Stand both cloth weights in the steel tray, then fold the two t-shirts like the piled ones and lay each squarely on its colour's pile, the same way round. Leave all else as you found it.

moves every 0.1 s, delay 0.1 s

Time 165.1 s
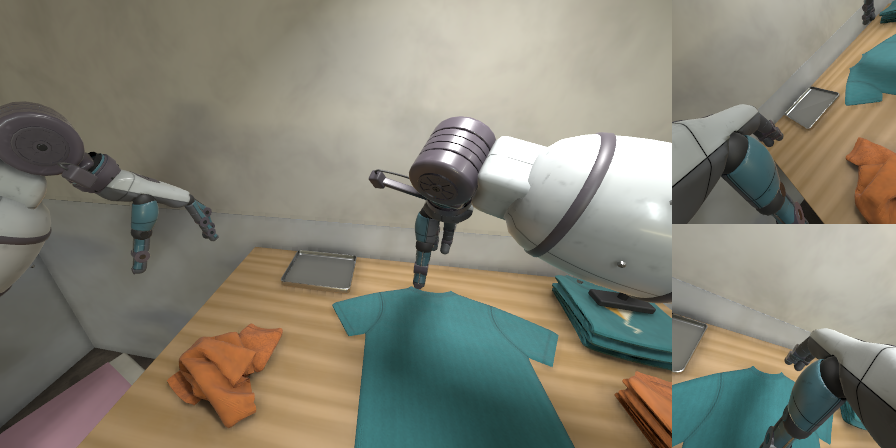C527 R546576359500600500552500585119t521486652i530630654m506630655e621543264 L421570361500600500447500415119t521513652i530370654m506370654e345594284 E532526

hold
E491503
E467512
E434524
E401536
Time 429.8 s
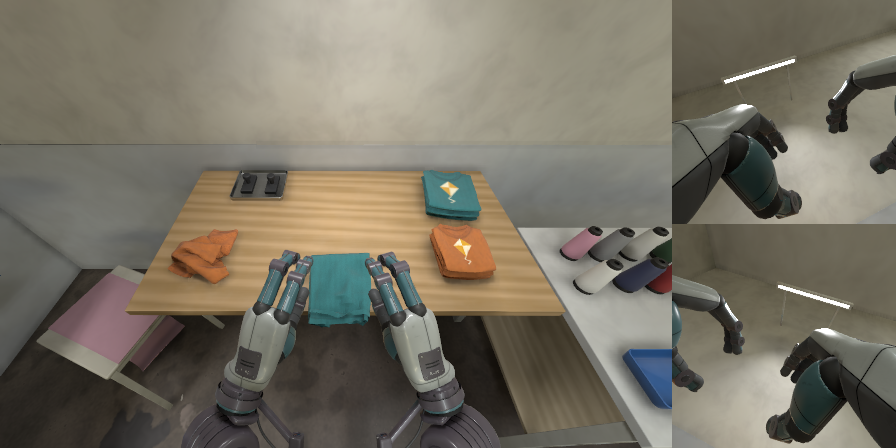C548 R517603306466517592494402516064t521515653i530601654m506600654e593636154 L485602305533518593494598483064t521484653i530400654m506400655e408637154 E500548

hold
hold
R500508498 L500509499
R500518496 L500519497e483494504
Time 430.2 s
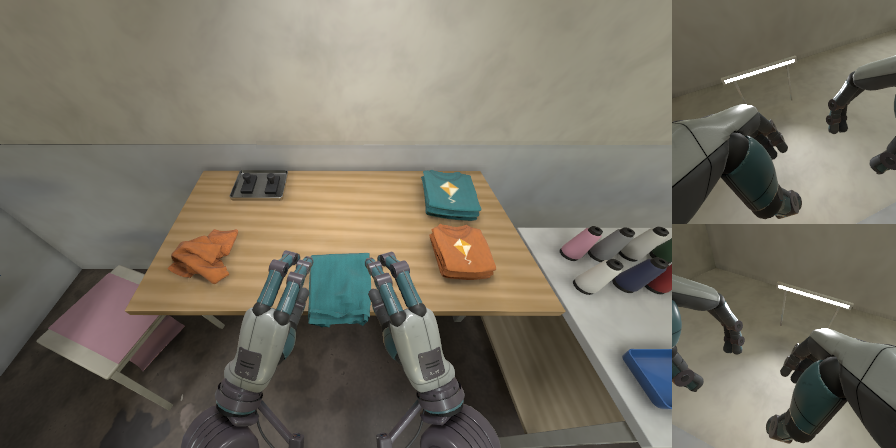C548 R517604305466517592494402516064t521515653i530601654m506600654e594635154 L485603305533518593494598483064t521484653i530400654m506400655e407636154 E500548

R500529495 L501530495e478493505
R499535495 L501536495501500500500e481494505
R499539496 L501539496
R500538497e512498505 L501538497
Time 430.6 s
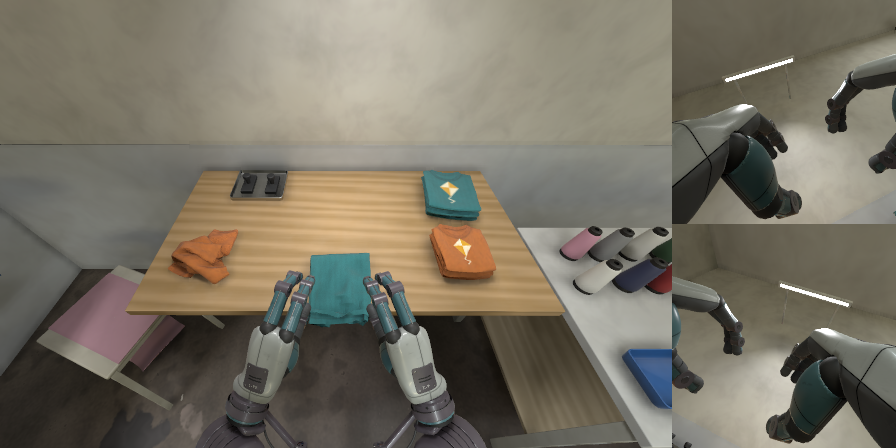C548 R517618303466517592494401516064t521515653i530601654m506600654e599633154 L485618303533516593494599485064t521484653i530400654m506400655e399634156 E500548

R500539497 L501540498
R500539498 L501540498
R499539498 L501539498
R499538499 L501539499
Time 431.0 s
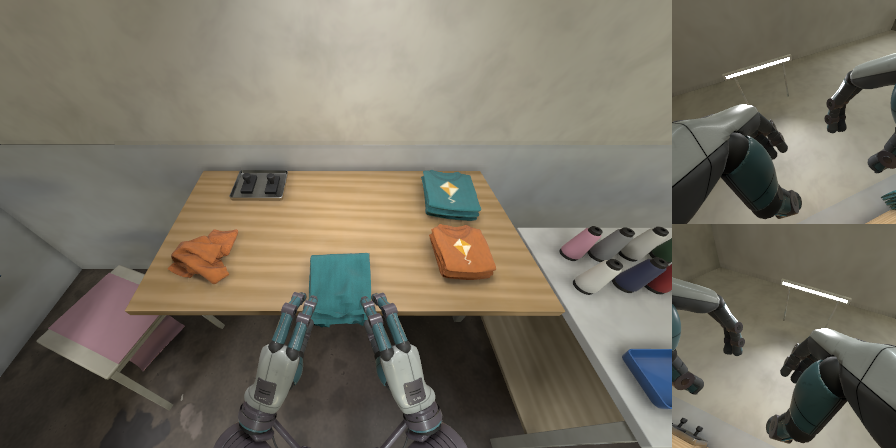C548 R517635302466517592494401516064t521515653i530601654m506600654e602633157 L485635302533516593495599485064t521484653i530400654m506400655e397634159 E500548

R499538500 L501539500
R499539500 L502540501
R499540500 L501540501
R500539502 L501539502e501508514
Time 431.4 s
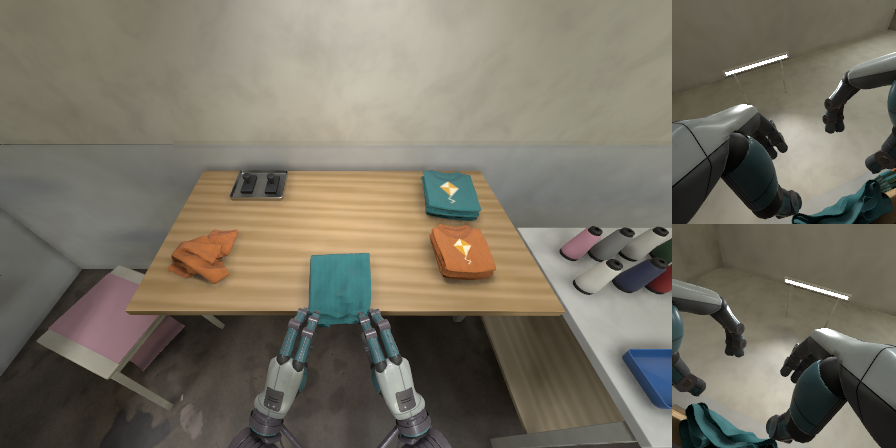C548 R517650302466517592494401516064t521515653i530601654m506600654e602635160 L485650302533516593494599485064t521484653i530400654m506400655e397637162 E500548

R499539503 L502539503e502509515
R498536507 L502536508e506510516
R496525520 L504525519e510513519
R495513532499500499500 L505513531e511515524
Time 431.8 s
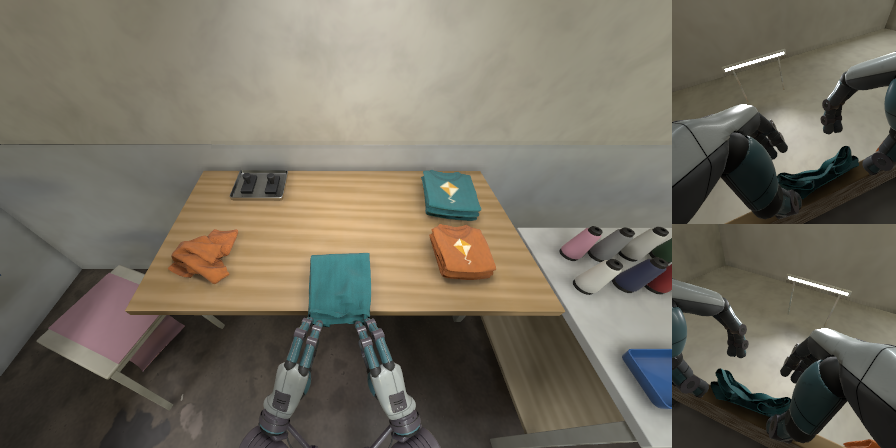C548 R516667306466516592495401516064t521515653i530601654m506600654e598641168 L486667307533516593494599485064t521484653i530400654m506400655e400642172 E500548

R495507534 L506507534e510514524
R496504530 L505504531e509511521
R498503523 L503503523e506508516
R499503516 L501503516e504506512
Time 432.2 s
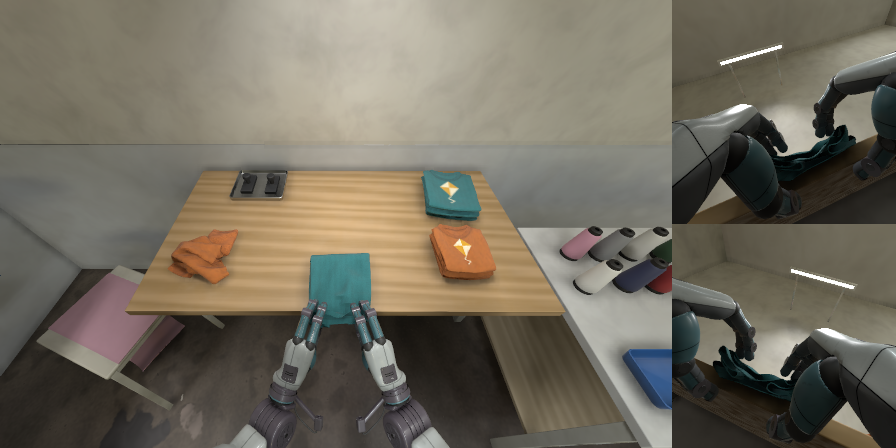C548 R514669318466517592494402516064t521515653i530601654m506600654e595646176 L488669319533516593494599485064t521484653i530400654m506400655e404647179 E500548

R500506509 L501505509e503504507
R500507503 L500507504e502502505
R500507501 L500508501e501501503
R500507501 L500508500e501501502
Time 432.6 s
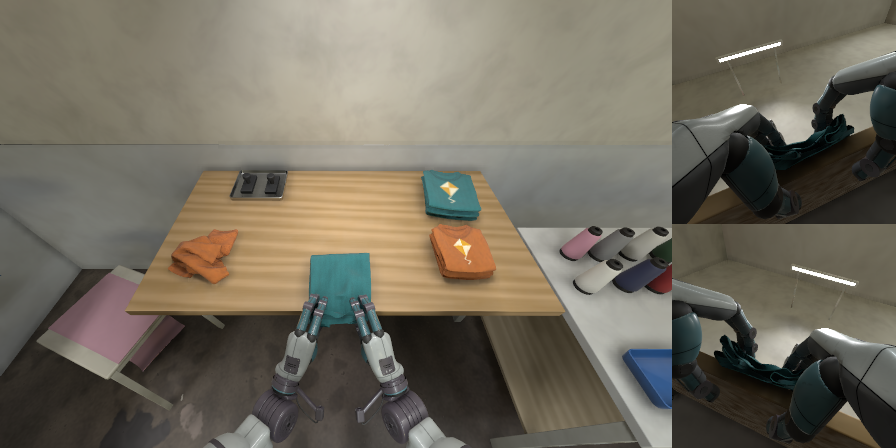C548 R514672322466518592494402516064t521515653i530601654m506600654e594648181 L488672322533517593494599484064t521484653i530400654m506400655e405649184 E500548

R500507501 L500506501e501501502
R500504501 L500504501e501501502
R500502500 Le501500500
R500501500 L500501500
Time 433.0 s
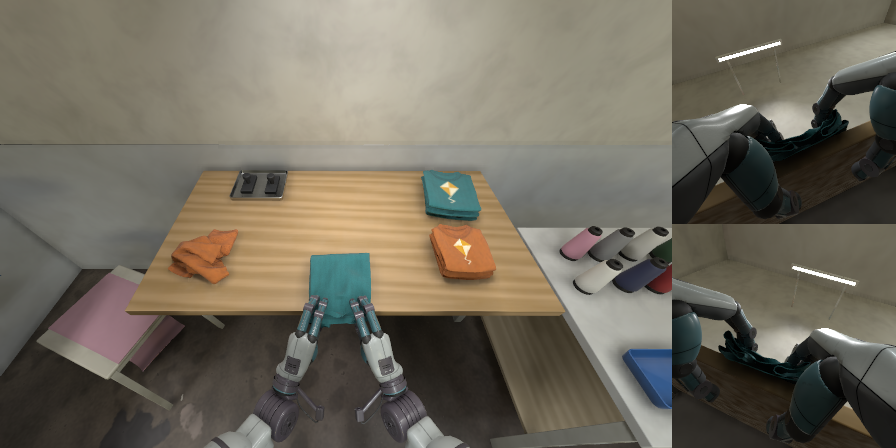C548 R514674322466518592494402516065t521515653i530601654m506600654e593649181 L488674322533517593494599484064t521484653i530400654m506400655e406649184 E500548

Rm499500500
hold
L500500500
R500500499 L500500499
R500500497 L500500497
R500500495m500499501 L500500495
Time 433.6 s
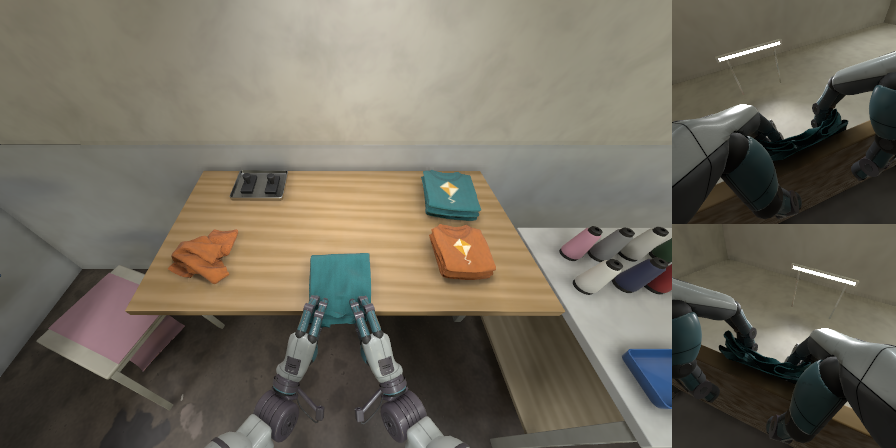C548 R514674322466518592494402517065t521515653i530601654m505601654e593648181 L488674322533517593494599484064t521484653i530400654m506400655e406649184 E500548

R500500494 L500500494
R500500493m501499500 L500500493
R500500493 L500500493
R500500495 L500500495
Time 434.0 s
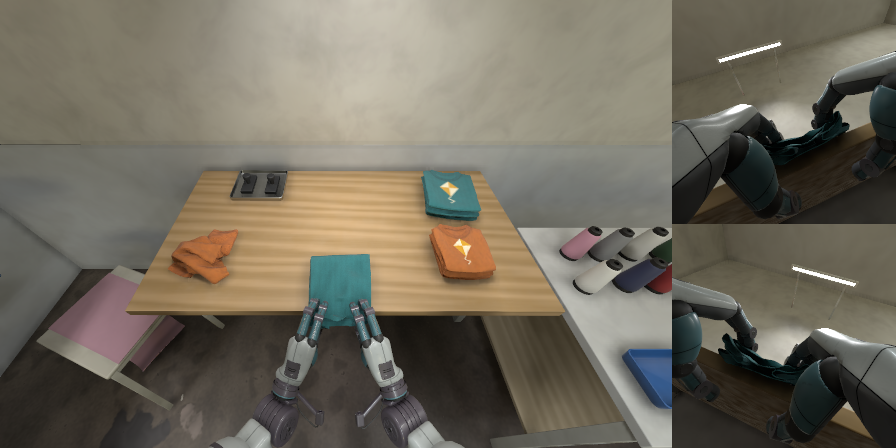C548 R514674319466518592494402517065t521515653i530601654m506600655e594648179 L488674320533517593494599484064t521484653i530400654m506399655e405648182 E500548

hold
hold
L500501500
hold
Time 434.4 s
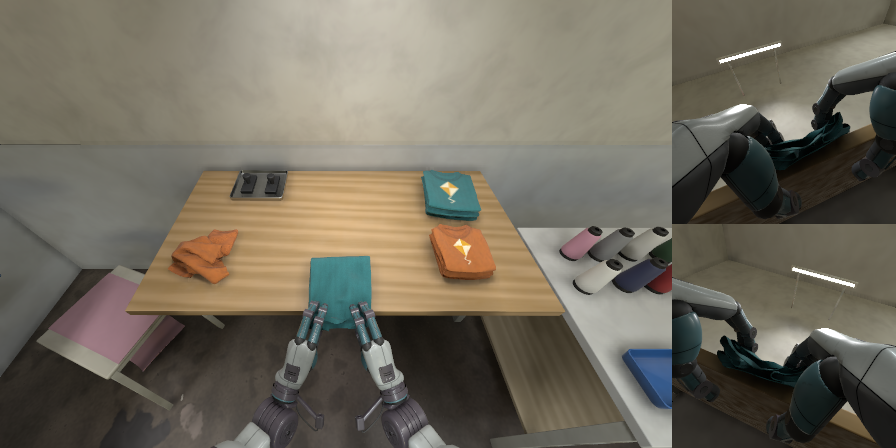C548 R514674318466518592494402517065t521515653i530601654m506600655e594647178 L488674319533517593494599484064t521484653i530400654m506400655e405648182 E500548

hold
hold
hold
Rm499499500
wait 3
Rm500499499
hold
hold
Rm501499500
hold
hold
R500497499t500503500i500497500m500497500 L500496500t500495500i500503500m500503500
R500494499t500505500i500495500m500495500 L500493499t500493500i500505500m500505500
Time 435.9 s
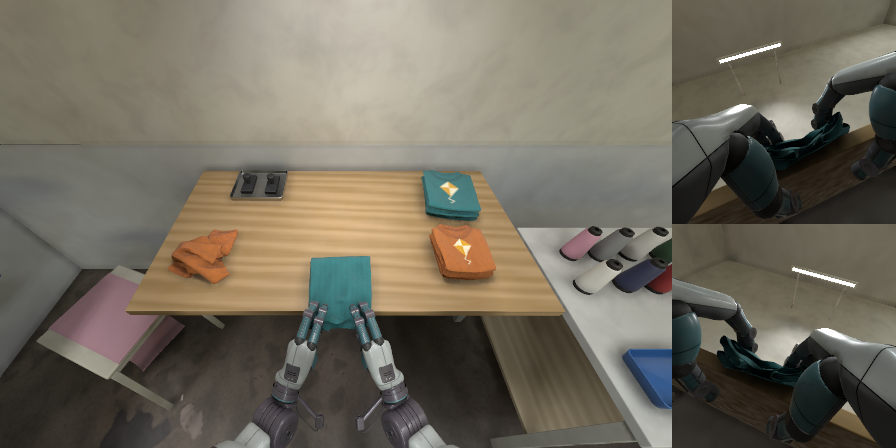C548 R514674318466518592494402517064t521515653i530601654m506600654e594647178 L488674319533517593494599484064t521484653i530400654m506400655e405648181 E500548

R500493498t500505500 L500493498m500505500
R500494497t500504500i500495500m500495500 L500493497t500496500i500505500m500505500
R500494497t500504500i500496500m500495500 L500493497t500497500i500505500m500505500
R500493497t500504500i500496500 L500494497t500497500m500505500
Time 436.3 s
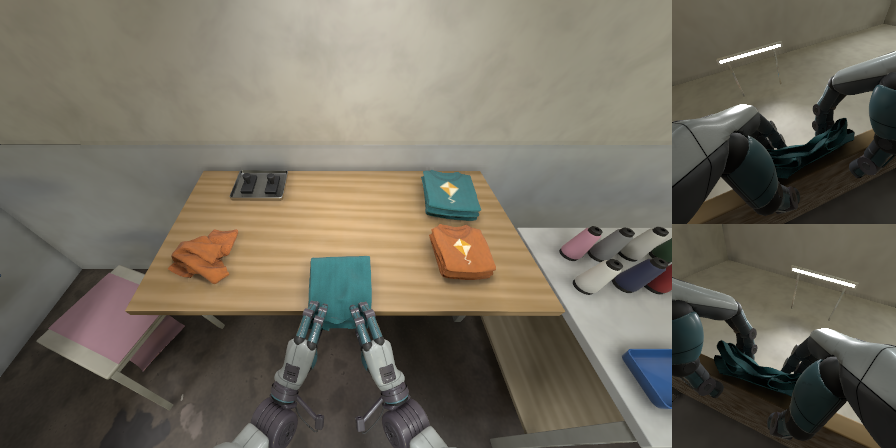C548 R514671317466518592493402517053t521521653i530595654m506594654e594646177 L488671318533517593494599484051t521477653i530406654m506406655e404647180 E500548

R500494498t500504500i500496500m500496500 L500495498t500497500i500504500m500505500
R500496498t500504500i500496500m500496500 L500495498t500496500i500504500m500505500
R500496499t500504500i500496500m500496500 L500496499t500496500i500504500m500505500
R500496499t500504500i500496500m500496500 L500497499t500496500i500504500m500505500
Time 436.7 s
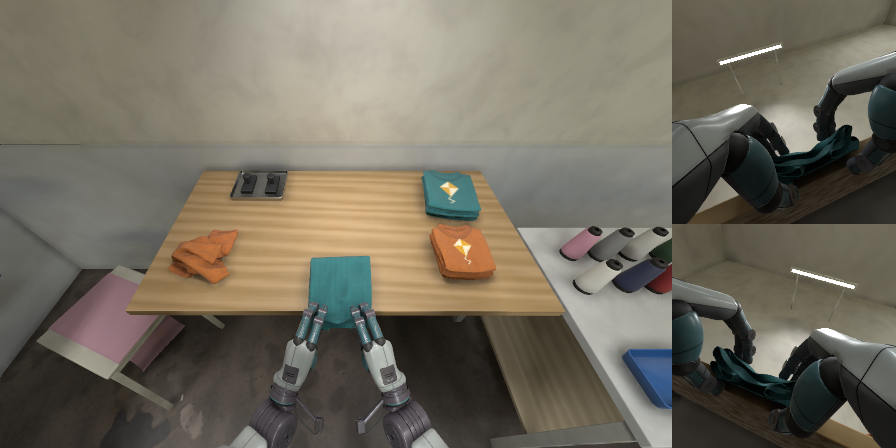C548 R514669316466518592494402517044t522525653i530590654m506589654e595646175 L489669317533517593494599484043t522474653i530410654m506411655e404647178 E500548

R500497499t500504500i500496500m500496500 L500497499t500496500i500504500m500505500
R500498499t500504500i500496500m500496500 L499497500t500496500i500504500m500505500
Rt500504500i500496500m500496500 L499498500t500495500i500504500m500505500
R500499500t500505500i500496500m500496500 L500499500t500495500i500504500m500505500
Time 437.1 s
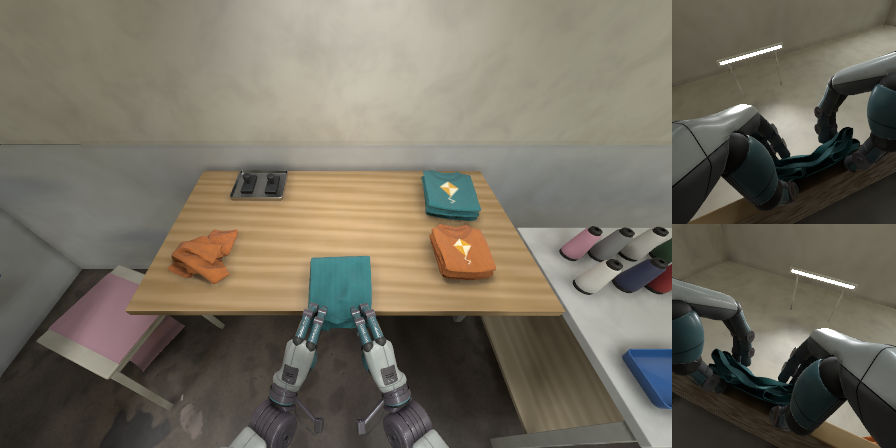C548 R514667316466518592494402517034t522530653i530585654m506584654e595646175 L488667317533517593494599484031t522469653i530416654m506418655e404646178 E500548

R500499500t500505500i500496500m500496500 L500499500t500495500i500504500m500505500
R500499500t500505500i500496500m500496500 Lt500495500i500504500m500505500
Rt499505500i500496500m500496500 Lt499495500i500504500m500505500
Rt499505500i500496500m500496500 L500500500t499495500i500504500m500505500
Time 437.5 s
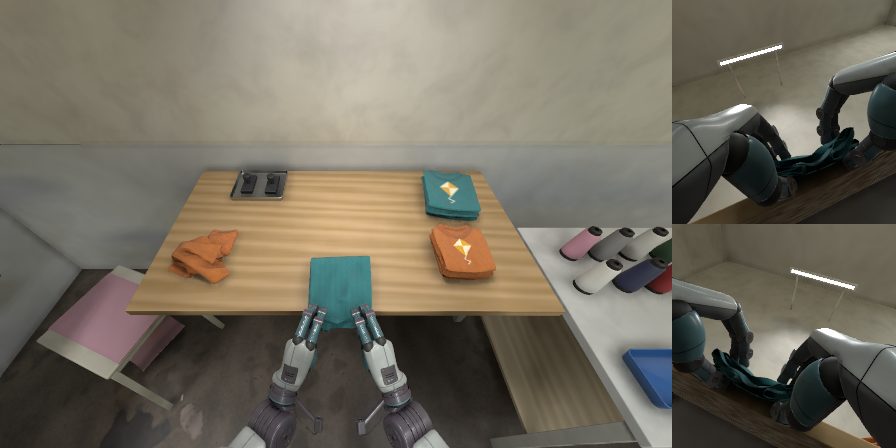C548 R514667316466518592494402517023t522536653i530580654m506579654e595645175 L488667317533517593494599484020t522463653i530421654m506425655e404646178 E500548

Rt500505500i500496500m500496500 Lt500495500i500504500m500506500
Rt500505500i500496500m500496500 Lt500495500i500504500m500506500
Rt500505500i500496500m500495500 Lt500495500i500505500m500506500
Rt500505500i500496500m500495500 Lt500495500i500505500m500506499
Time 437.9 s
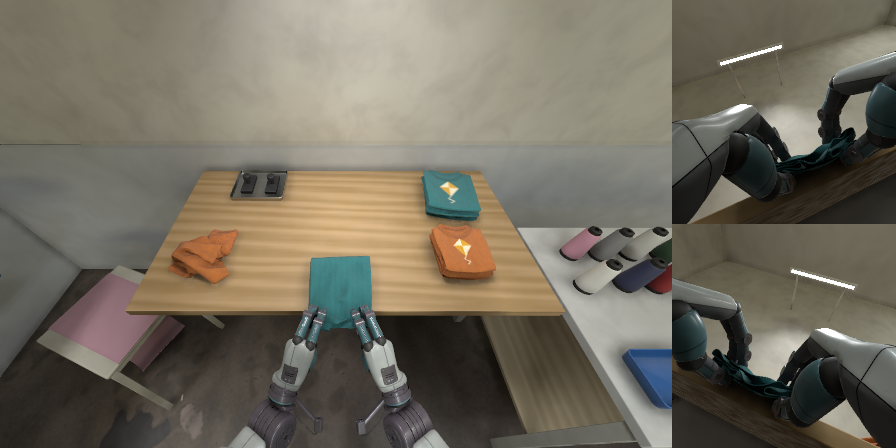C548 R514667316466518592494402517012t522542653i530575654m506574654e595645175 L488667317533517593494599484009t521457654i530426655m506431655e404646178 E500548

Rt500505500i500496500m500495500 Lt500494500i500505500m500507499
Rt500505500i500496500m500495500 Lt500493500i500505500m500508499
Rt500506500i500495500m500494500 Lt500497499i500506500m500503498
Rt500507499i500495500m500493499 Li500507499
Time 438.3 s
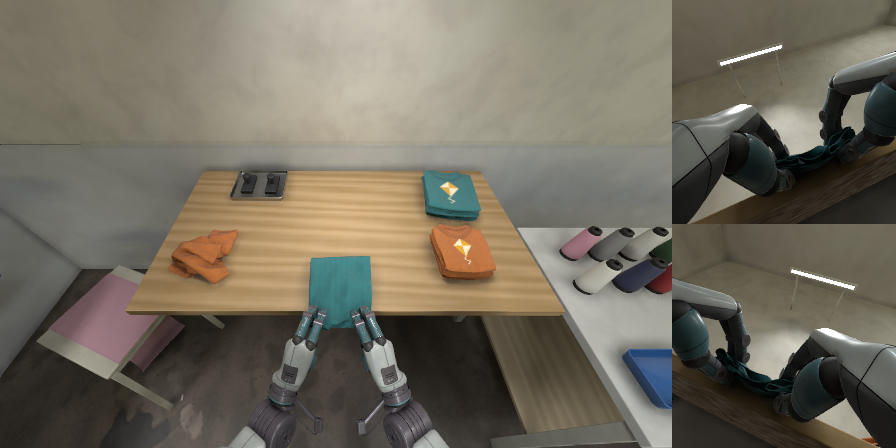C548 R514667316466518592494402517005t522545654i530571655m506570656e595645175 L488667317533517593494599484004t521456655i530429656m505433657e404646178 E500548

Rt500503499i500494500m500495499 Li500509498
Ri500492499m500498498 Lt500494499i500506499
Ri500491499m500498498 Lt501484496i499509497m501507497
Rt501511497i500494497m500495497 Lt503473491i499515494m501511496
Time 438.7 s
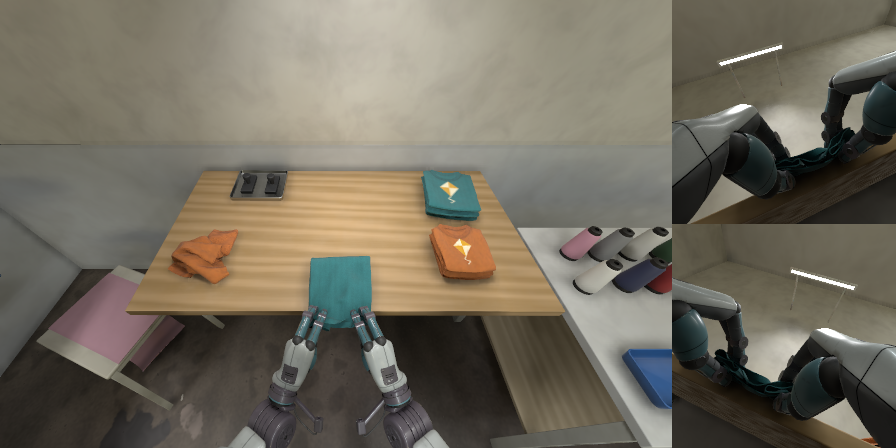C548 R514667316466518592494402516004t521544655i530567656m506569656e595645175 L488667317533517593494599484005t521457655i530433656m506432656e404646178 E500548

Rt502522493i499489495m500491496 Lt504466486i499520490m501514493
Rt503532488i499483492m501488495 Lm501513494
Rt504533487i499480491m501487494 Li497520491
Lt503468487m501514493
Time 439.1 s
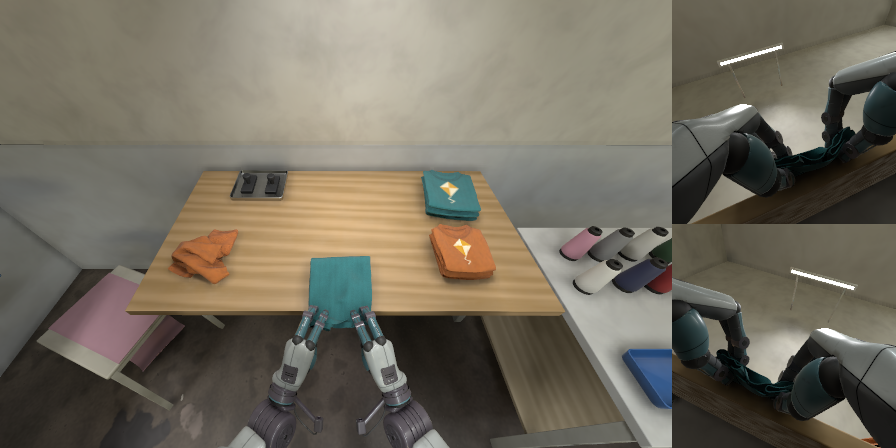C548 R514667316466518592494402516002t521546654i530567655m506569656e595645175 L488667317533517593494599484001t522455654i535434655m506432656e404646178 E500548

hold
hold
hold
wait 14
Le505501496
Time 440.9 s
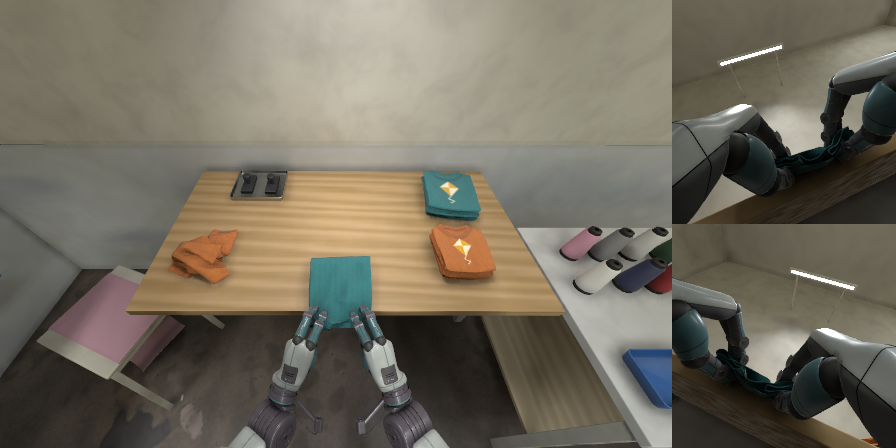C548 R514667316466518592494402516001t522547654i532567655m506570656e595646175 L488667317533517593494599484001t521454654i532434655m506432656e404646178 E500548

Le517502487
Le527503481
Le530503480
Re502500502 Le531502481
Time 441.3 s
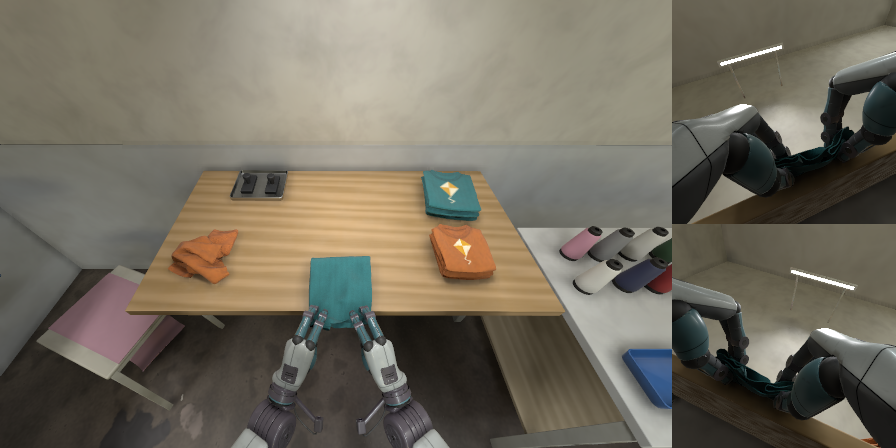C548 R514667316466518592494402516001t522547654i532567655m506570656e595645175 L488667316533517593494599484001t521454654i532434655m506432656e413647171 E500548

Le531502483
Le532501484
Le531501486
R500500500e490501494 Le521500491
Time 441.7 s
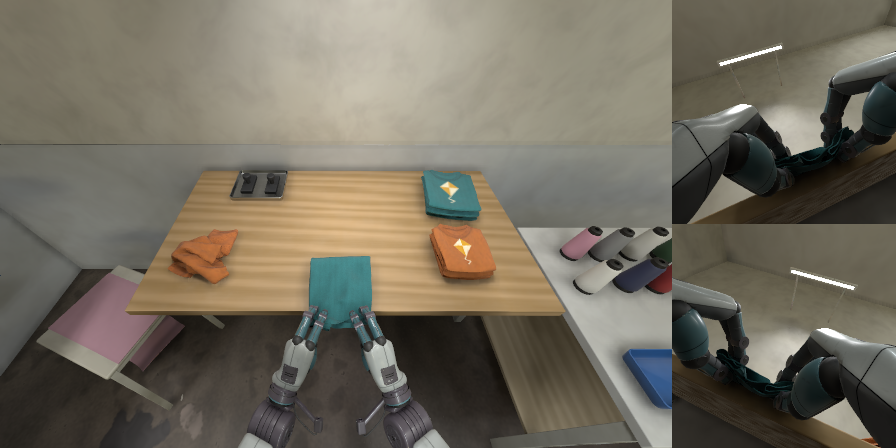C548 R514667316466517592494402516001t522547654i532567655m506570656e596645175 L488666317533517593494599485001t521454654i532434655m506432656e423648166 E500548

Re478503486
Re471503483
Re469503483 L499501500
Re468502485
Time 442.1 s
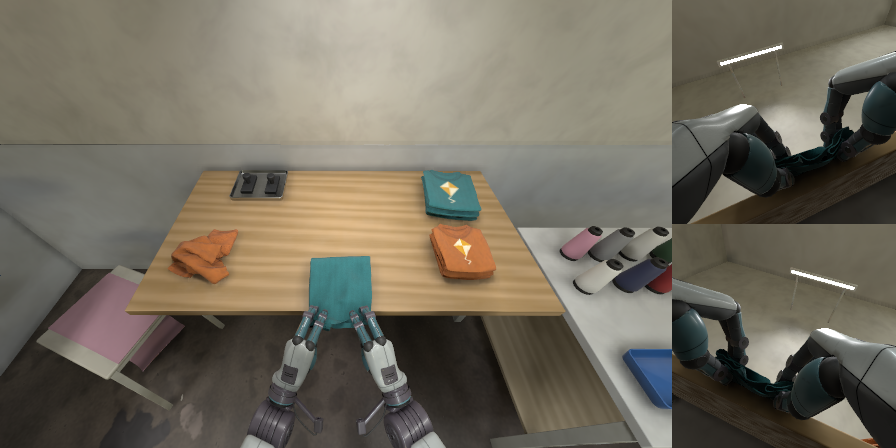C548 R514666316466517592493402516001t522547654i532567655m506569656e588646170 L489666316533517593494599484001t521454654i532434655m506432656e429648164 E500548

Re468502486
Re468501488
R499500500e469501489 L500500500
R499494501498500500500e480499490 L500494501498500500500
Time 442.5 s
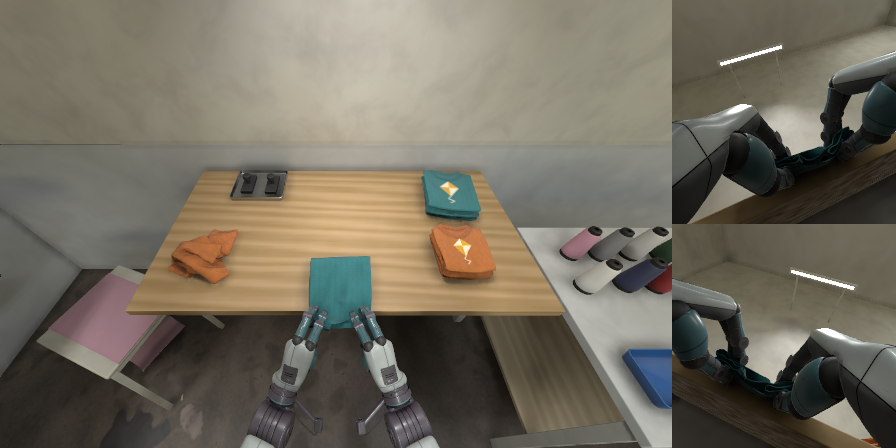C548 R514666316466517592493402516001t522547654i532567655m506569656e572647163 L488667316533517593494599484001t521454654i532434655m506432656e429648164 E500548

R500488501496500500500e494496490 L500487501496500500500
R500479502494500500500e503494490 L500478502493500500500
R500473503492501500500e505493490 L500473503491500500500
R500470504490501500500e505494491 L500471504491500500500
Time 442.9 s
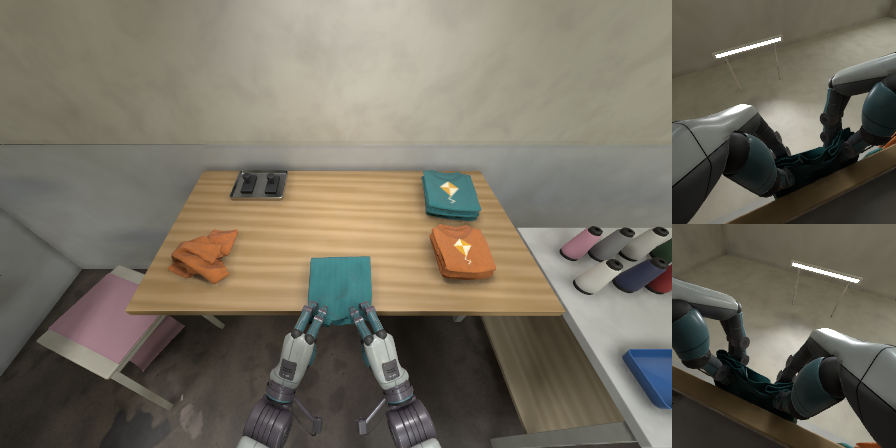C548 R513660317466524591493403523000t522547654i532567655m506568656e571646160 L489660317533524591494597477001t521454654i532434655m506432656e428646161 E500548

R500470505490500500500e504496493 L500470505491500500500
R500471508489500500500e504498497 L500471507489500500500
R500472510488500500500 L500472509488500500500
R500473511488500500500 L500473511487500500500
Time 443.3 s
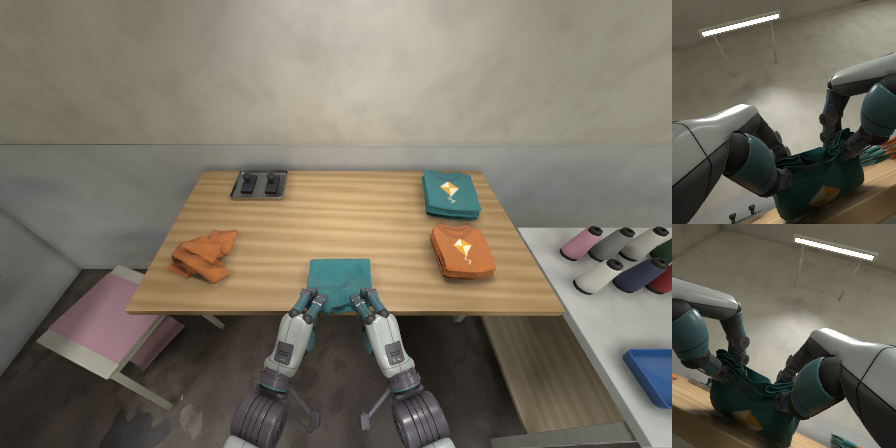C548 R513647320466541585493409541000t522547654i532566655m506568655e573644158 L489647320533540585494591459001t521455654i532434655m506433656e428645158 E500548

R500475513487500500500 L500474513487500499500
R500475515487500501500 L499475515487500499500
R500476516487500500500e502512525 L499476516487500500500e509512521
R500476518487501500500e502514532 L500476518487500500500e509514529
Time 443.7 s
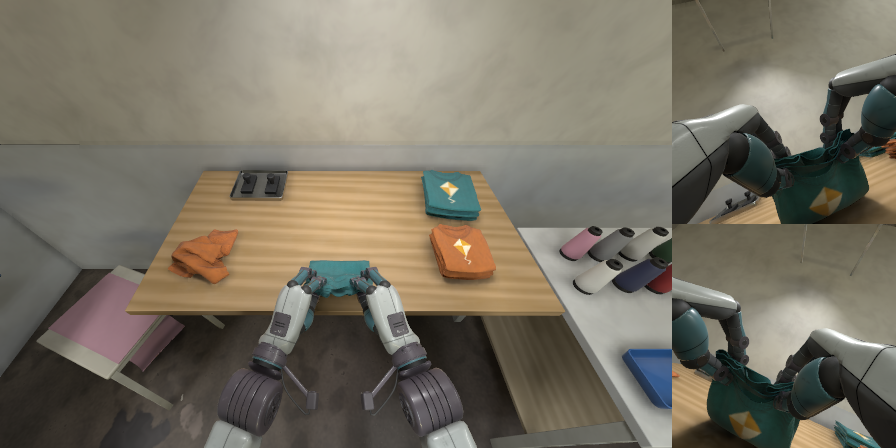C548 R513638325466555576494418556000t522547654i532566655m506568655e574646163 L489638325534554577495583444001t521455654i532434655m506433656e432647161 E500548

R501477519488501500500e502515538 L501477520488500500500
R501479521488500500500e507515546 L502478521488500500500e507517543
R502481522488500500500e514514554 L502480522488500500500e498516551
R502480524488500499500 L502481523488500500500e491514558
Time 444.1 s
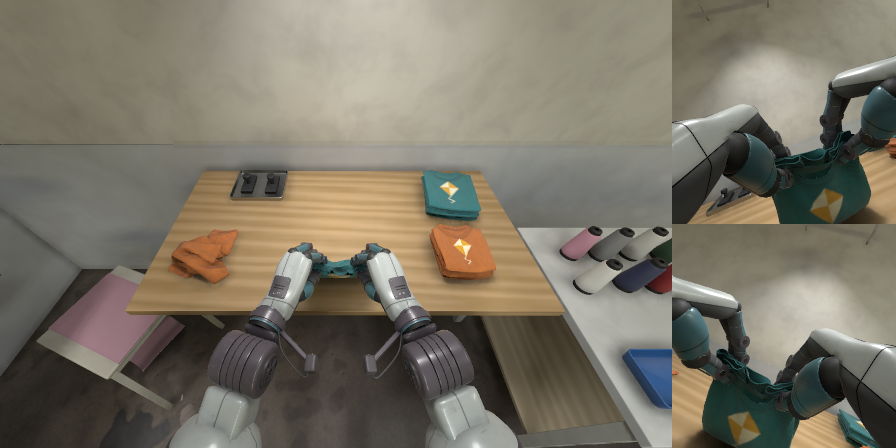C548 R514628335466569564494431572000t522547654i532566655m506568655e578654186 L489628335534569564495570428001t521455654i532434655m506433656e434656183 E500548

R503482524488500499500 L502481523488500500500e488512563
R503481523490500500500 L502481523489501500500e484508566
R504482522491501500500 L504482523491501501500e480503567
R506482522491502500500 L506482523492502501500e478498567
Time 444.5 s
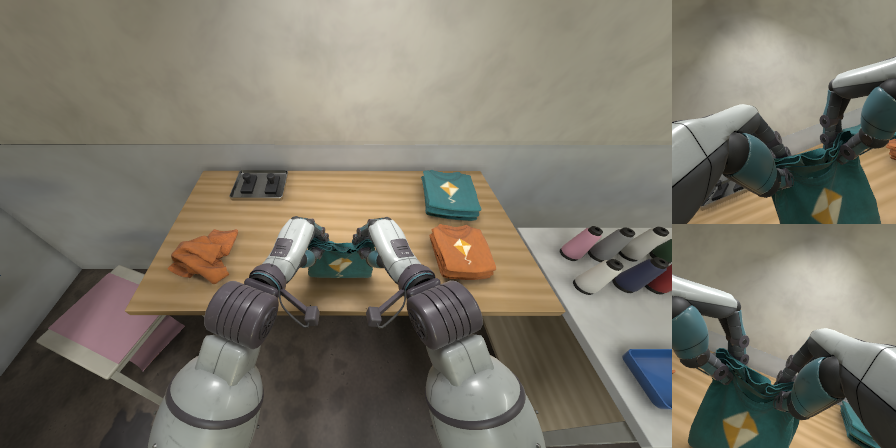C548 R515620344467579552494443582000t522547654i532566655m506568655e578658210 L490620344534578552494557418001t520455654i532434655m506433656e428659210 E500548

R508483522492502500500 L507483523492502500500e480494565
R509484522493501500500 L509483523493502500500e491493559
R510484521493501500500 L510484523493502500500e503493553
R512484520493502500500 L513484522493502500500e501489553
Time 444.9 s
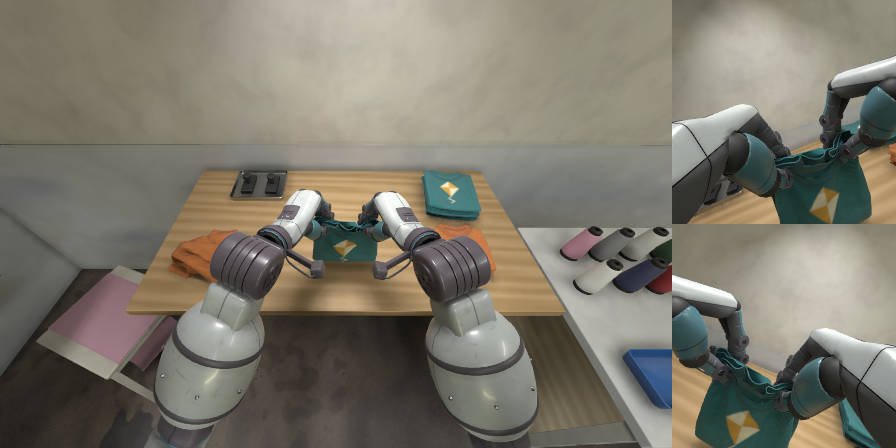C548 R519613353467584543496453588000t521547654i532566655m506567655e577657230 L494613354535584542492548413001t520455654i532434655m506433656e424656236 E500548

R512485520493502500500 L513484522493502500500e493485555
R512485521494502500500 L511485522494502500500e496485550
R512485520496502500500 L512486522495502500500
R514486519496502500500 L514485521496502500500
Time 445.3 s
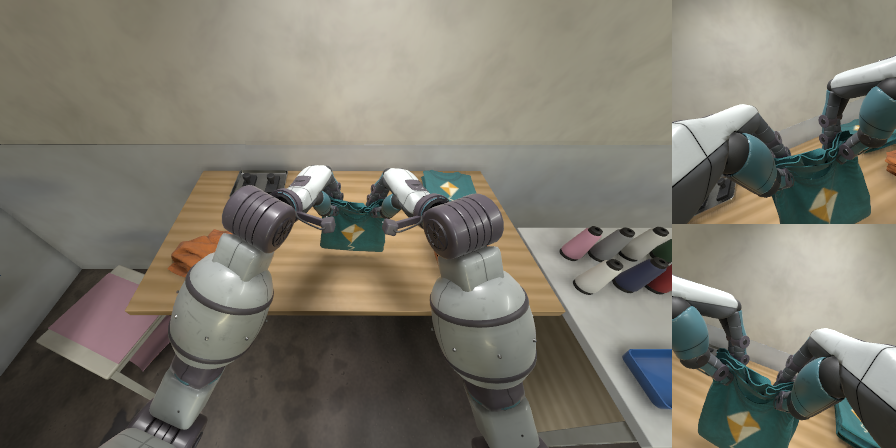C548 R523608361468587537499460592000t521547654i532566655m506567655e577655244 L499608362536587534489540409001t520455654i532434655m506433656e423652253 E500548

R515486519497502500500 L515485520497502500500e503484537
R515486519497502500500 L515486520498502500500e492479538
R514487519497502500500 L514488520497502500500e497481534
R514489517498502500500 L513489518497502500500e507485528
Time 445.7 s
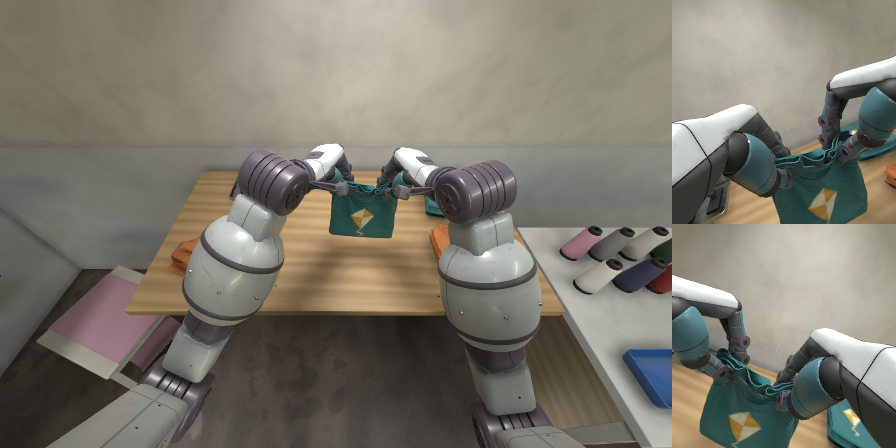C548 R530601370469589533502466594000t521547654i532566655m506567655e579649259 L506601372536589528486535407001t520455654i532434655m506433656e424643273 E500548

R513491514498501500500 L514490516498502500500e503485525
R512493511498501500500 L512492512499501500500e495485521
R508493508 L508494508499501500500e493487516
R503497504 L503497504e495493509
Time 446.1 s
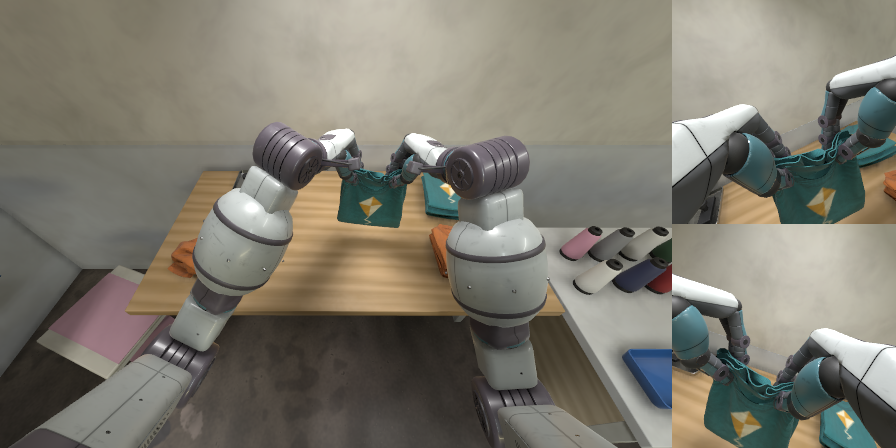C548 R535599375469590531503468595000t521547654i532566655m506567655e580647265 L510598377536590525485533407001t520455654i532435655m506433656e424638281 E500548

hold
hold
hold
hold
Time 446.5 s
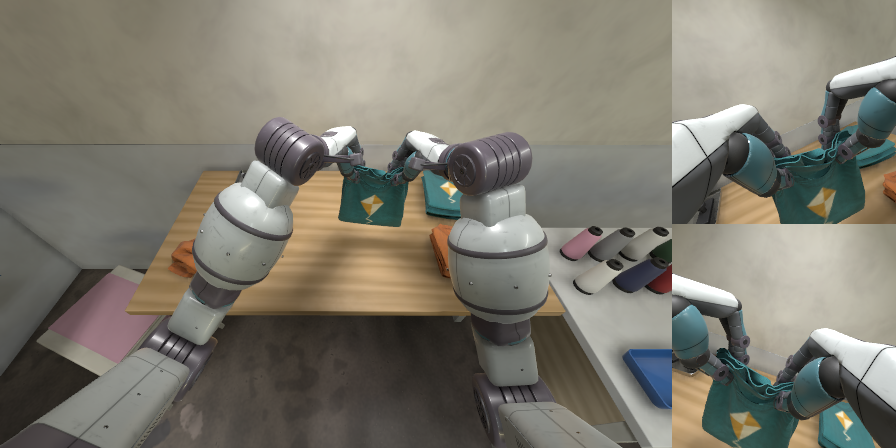C548 R535598375469590531503468595000t521547654i532566655m506567655e581646266 L511597378537590525484532407001t520455654i532435655m506433656e423636284 E500548

R500500500
hold
L500500500
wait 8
B501498500
B502495500
B503491500
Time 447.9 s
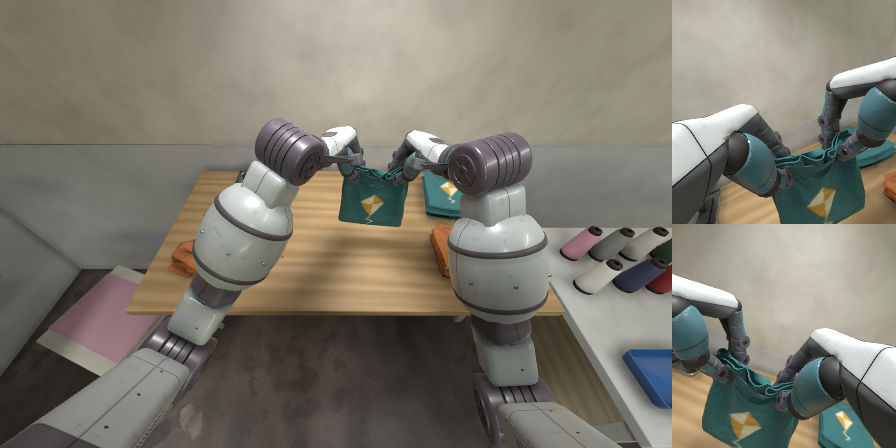C548 R535598375469590532503468595000t521547654i532566655m506567655e581646266 L511597378537590525484532407001t520455654i532435655m506433656e423636284 E500548

B504487500
B506483500
B507479500
B508475500
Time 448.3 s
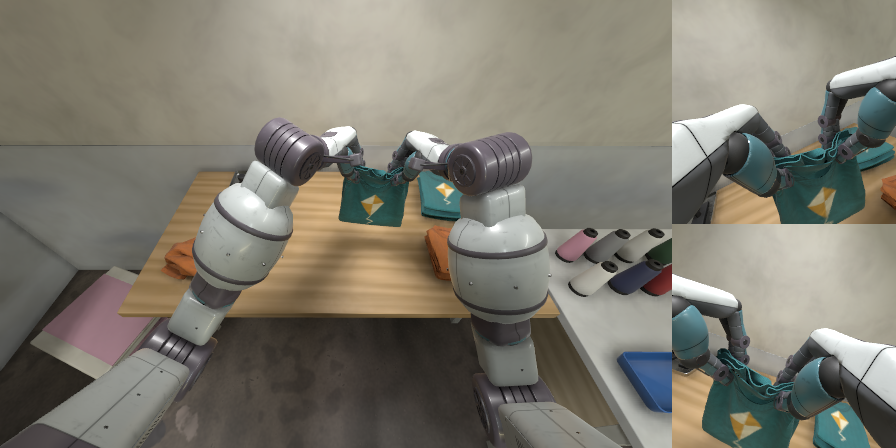C548 R535598375470590532503468595000t521547654i532566655m506567655e582646267 L511597378537590525484532407001t520455654i532435655m506433656e425636284 E500548

B509472500
B510470500
B511468500
B512466500
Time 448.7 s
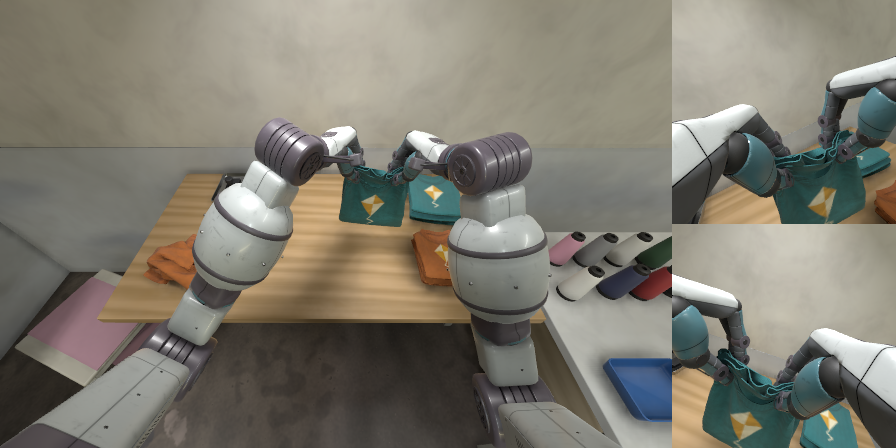C548 R535598375469590532503468595000t521547654i532566655m506567655e582646267 L511597378537590525484532407001t520455654i532435655m506433656e425636284 E500548

B512464500
B512462500
B513462500
B513462500
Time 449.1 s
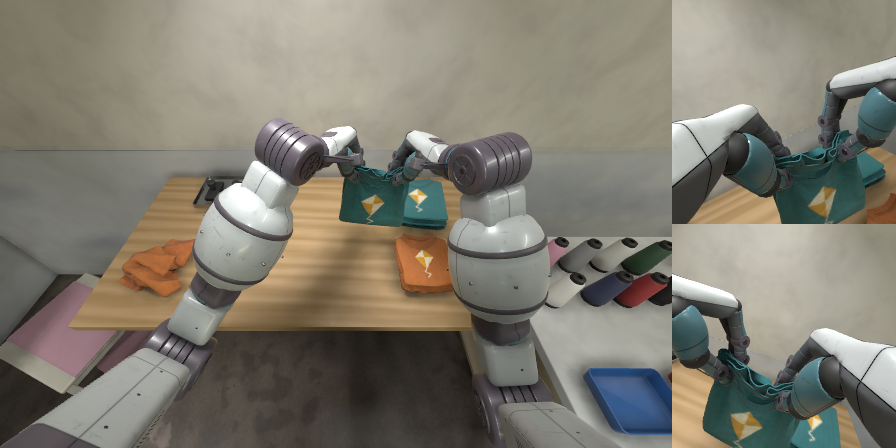C548 R535598375470590531503468595000t521547654i532566655m506567655e581646266 L511598378537590525484532407001t520455654i532435655m506433656e423636283 E500548

B513462500
B512463500
B512464500
B512466500
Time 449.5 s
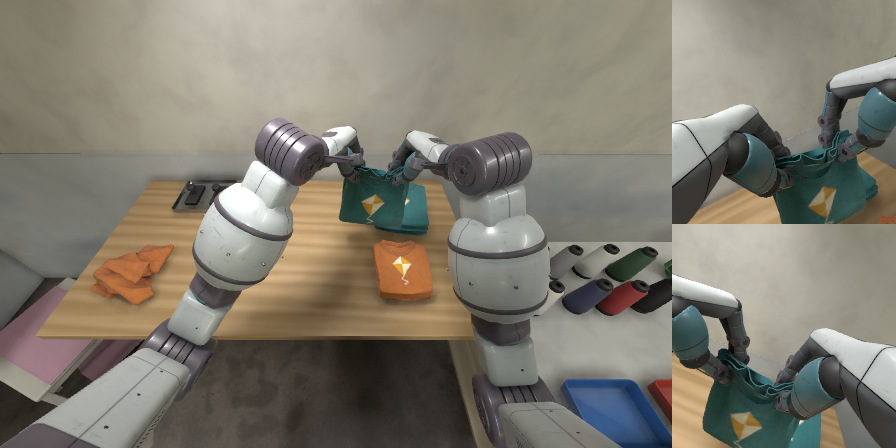C548 R535598375469590531503468595000t521547654i532566655m506567655e581646266 L511598378537590525484532407001t520455654i532435655m506433656e423636283 E500548

B511468500
B510470500
B509473500
B508476500
